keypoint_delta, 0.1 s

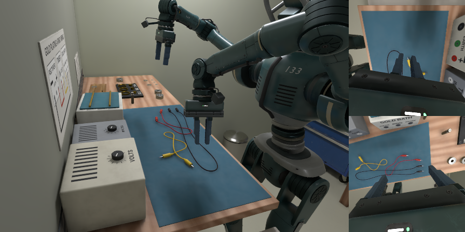R -48 169 969, -10 99 -3, -34 -1 94, 110. L 100 333 570, 3 96 -27, -100 1 -9, 20. Base. Camera 453, 2 41 91, 100 -5 0

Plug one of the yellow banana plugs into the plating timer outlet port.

R500500500 L485520514513498489511498501 B500500500
